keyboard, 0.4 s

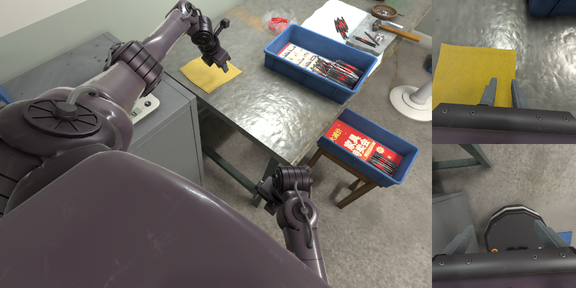R 167 697 205, 0 100 0, 72 0 -69, 110. L 24 613 728, 33 90 30, 67 0 -75, 26. Camera 1397, 0 85 53, 100 0 0

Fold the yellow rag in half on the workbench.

L> f26 s12 k2 j1
